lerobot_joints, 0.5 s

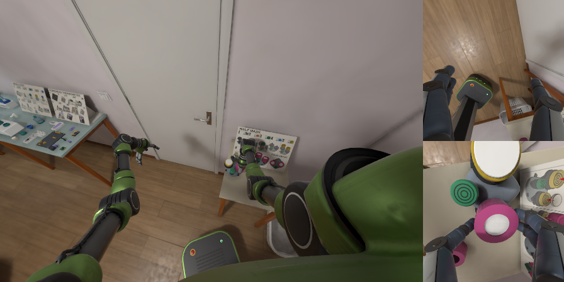R joints 21 22 53 8 -106 15, 510 -378 887, 11 -9 -99, 79 -59 14, 60, tips 0 -36 143, 12 41 146, -12 41 146. L joints 6 35 54 38 -71 110, 715 224 1031, 5 0 -100, 55 -84 3, 126, tips 0 75 145, 12 -74 147, -12 -74 147. Torso joints 833. Base. Camera 101 -19 1833, 59 -19 -78, -30 -95 0
{"right_j1.pos": 21.5, "right_j2.pos": 21.8, "right_j3.pos": 53.3, "right_j4.pos": 8.1, "right_j5.pos": -106.0, "right_j6.pos": 15.4, "right_grip.pos": 47, "right_thumb_x.pos": 0.0, "right_thumb_y.pos": -36.0, "right_thumb_z.pos": 143.4, "right_index_x.pos": 11.5, "right_index_y.pos": 41.0, "right_index_z.pos": 145.9, "right_middle_x.pos": -11.5, "right_middle_y.pos": 40.9, "right_middle_z.pos": 146.0, "left_j1.pos": 5.9, "left_j2.pos": 35.3, "left_j3.pos": 54.5, "left_j4.pos": 37.7, "left_j5.pos": -70.5, "left_j6.pos": 109.7, "left_grip.pos": 100, "left_thumb_x.pos": 0.0, "left_thumb_y.pos": 75.2, "left_thumb_z.pos": 145.4, "left_index_x.pos": 11.5, "left_index_y.pos": -74.1, "left_index_z.pos": 146.5, "left_middle_x.pos": -11.5, "left_middle_y.pos": -74.1, "left_middle_z.pos": 146.5, "t1.pos": 833.4, "forward.pos": 0.0, "left.pos": 0.0, "turn_left.pos": 0.0}

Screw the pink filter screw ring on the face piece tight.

{"right_j1.pos": 22.0, "right_j2.pos": 21.2, "right_j3.pos": 54.6, "right_j4.pos": 8.8, "right_j5.pos": -106.8, "right_j6.pos": 16.0, "right_grip.pos": 36, "right_thumb_x.pos": 0.0, "right_thumb_y.pos": -2.0, "right_thumb_z.pos": 132.9, "right_index_x.pos": 11.5, "right_index_y.pos": 11.0, "right_index_z.pos": 140.3, "right_middle_x.pos": -11.5, "right_middle_y.pos": 10.5, "right_middle_z.pos": 140.4, "left_j1.pos": 5.8, "left_j2.pos": 34.9, "left_j3.pos": 55.4, "left_j4.pos": 37.5, "left_j5.pos": -70.9, "left_j6.pos": 110.1, "left_grip.pos": 100, "left_thumb_x.pos": 0.0, "left_thumb_y.pos": 75.2, "left_thumb_z.pos": 145.4, "left_index_x.pos": 11.5, "left_index_y.pos": -74.1, "left_index_z.pos": 146.5, "left_middle_x.pos": -11.5, "left_middle_y.pos": -74.1, "left_middle_z.pos": 146.5, "t1.pos": 832.7, "forward.pos": -0.1, "left.pos": -0.1, "turn_left.pos": 0.0}
